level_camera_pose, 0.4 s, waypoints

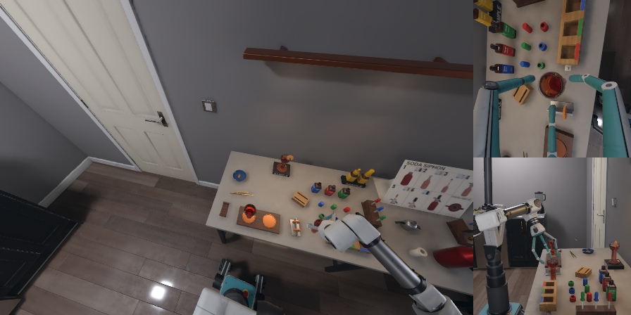R 427 846 223, 29 89 34, -58 45 -68, 84, tips 0 -48 199, 42 24 200, -42 24 200. Base. Camera 981, 0 78 62, 100 1 0
R607712306529589534442545432084t500500500i500500500m500500500 B500500500

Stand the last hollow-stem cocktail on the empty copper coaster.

R609718308529589535443545431084i500501500
